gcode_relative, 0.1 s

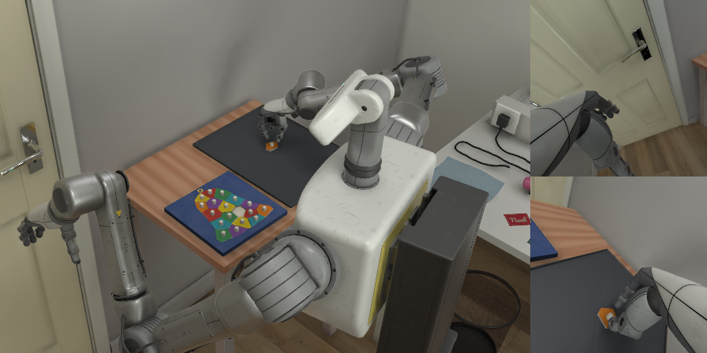R 570 -595 42, 0 0 -100, 100 7 0, 9, tips 16 33 135, 17 68 135, 7 47 80, -11 43 71. L 635 226 224, 0 0 -100, -100 0 0, 104, tips 9 10 133, 25 -112 135, 6 -113 135, -11 -113 131. Base. Camera -297 971 1341, 38 -68 -63, -86 -51 3

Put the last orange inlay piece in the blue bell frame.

T1 G91 G1 X0.2 Y0.0 Z-3.3 A0.0 B0.0 C0.0 S9.0
